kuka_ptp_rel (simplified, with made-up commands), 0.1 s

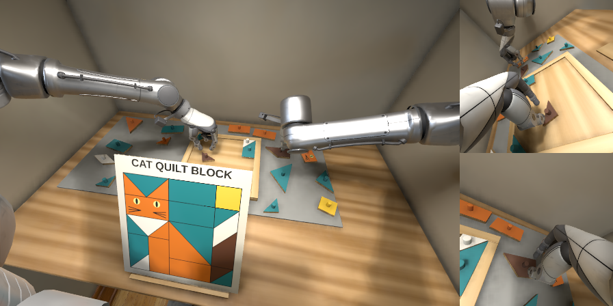R joints 85 46 -95 111 48 -79 113, 679 -108 63, 0 1 -100, 94 -34 0, 11, tips 15 31 134, 17 71 136, 6 47 80, -11 43 71. L joints 87 67 -94 111 115 -37 -33, 604 174 77, 0 0 -100, -18 98 0, 11, tips 15 -32 135, 17 -70 136, 7 -47 80, -11 -44 71. Torso joints 637. Base. Camera 137 14 541, 69 11 -71, 16 -99 0

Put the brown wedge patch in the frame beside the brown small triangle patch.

R: GRIP(10.8)
L: PTP_REL {A1 -0.06, A2 0.01, A3 0.09, A4 -0.06, A5 0.08, A6 -0.06, A7 -0.21}
